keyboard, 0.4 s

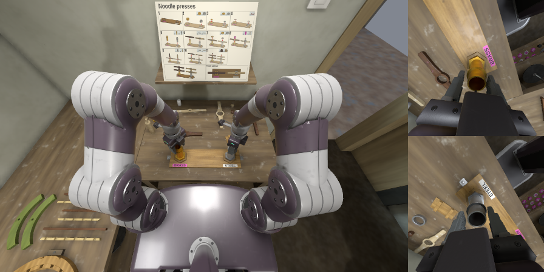R 147 624 336, 0 100 -1, -47 -1 -88, 52. L -132 623 339, 0 100 0, -61 0 -79, 52. Base. Head 0 57. Camera 753, 0 84 54, 100 0 0

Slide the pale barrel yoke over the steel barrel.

R> r17 w2 L> r17 w1
